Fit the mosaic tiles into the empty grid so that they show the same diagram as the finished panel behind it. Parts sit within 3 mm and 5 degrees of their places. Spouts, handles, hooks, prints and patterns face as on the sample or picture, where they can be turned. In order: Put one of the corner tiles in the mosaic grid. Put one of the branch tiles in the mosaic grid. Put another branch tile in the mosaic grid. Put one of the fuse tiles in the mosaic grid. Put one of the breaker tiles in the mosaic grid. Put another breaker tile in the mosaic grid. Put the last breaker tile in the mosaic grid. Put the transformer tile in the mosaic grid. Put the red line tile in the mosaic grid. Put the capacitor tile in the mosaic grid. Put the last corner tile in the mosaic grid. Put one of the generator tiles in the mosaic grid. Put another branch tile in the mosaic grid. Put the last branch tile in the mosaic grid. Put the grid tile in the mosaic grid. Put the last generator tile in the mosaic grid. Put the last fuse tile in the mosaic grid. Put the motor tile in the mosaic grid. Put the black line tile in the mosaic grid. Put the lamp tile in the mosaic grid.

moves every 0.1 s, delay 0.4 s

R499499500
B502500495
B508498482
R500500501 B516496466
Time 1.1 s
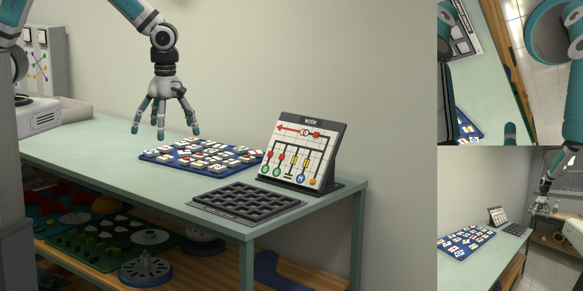C516 R461612692500600500409500542158t500410647i585472647m553573647r447573647l415472647e382485695

B523495451
B528494440
B531493435
B530493435
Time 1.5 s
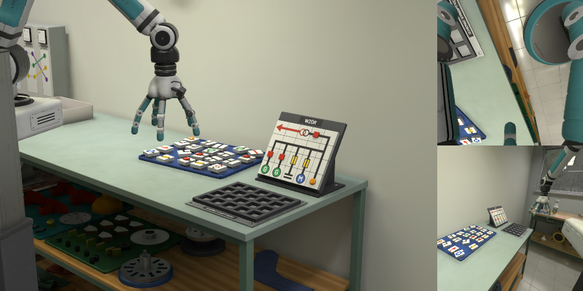C516 R462611689500600500411500545158t500410647i585472647m553573647r447573647l415472647e383485695

B527494440
B522495450
B516496464
B509498481
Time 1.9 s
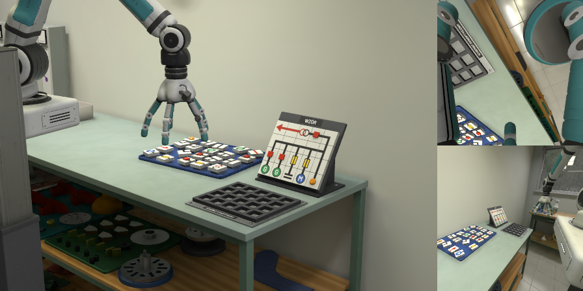C516 R470612678500600500421500561158t500410647i585472647m553573647r447573647l415472647e392485697

hold
hold
hold
hold
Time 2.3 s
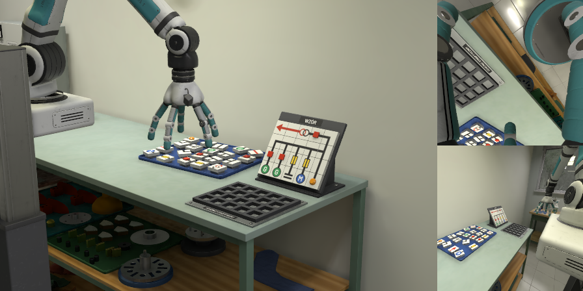C516 R474612668500600500430500571158t500410647i585472647m553573647r447573647l415472647e400485697

hold
hold
R499504500e500505500
R499512500e500513500
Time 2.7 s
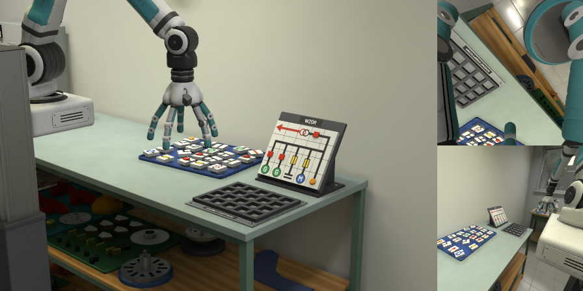C516 R473612667500600500430500571158t500410647i585472647m553573647r447573647l415472647e401485697

R499520500e500519500
R500524500e502522499
R499525501e503522499
R499521501e501520500
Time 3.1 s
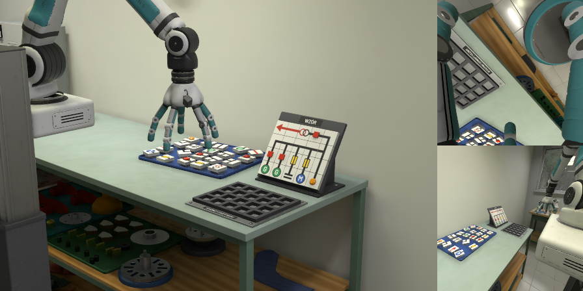C516 R474613667500600500430500571158t500410647i585472647m553573647r447573647l415472647e401485697

R499519500e500520500
R500518500e499520500
R500519500e500521500
R499518500e499520500
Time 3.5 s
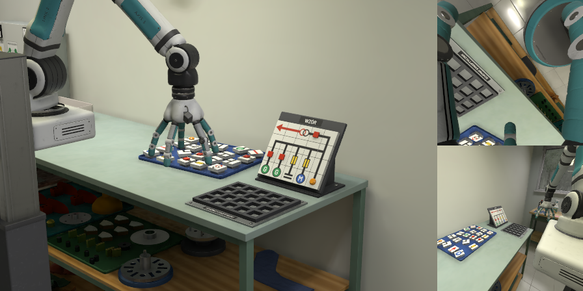C516 R474624668500600500430500571158t500410647i585472647m553573647r447573647l415472647e402495697

R499514500e497519501
R499506500e496512502
hold
hold
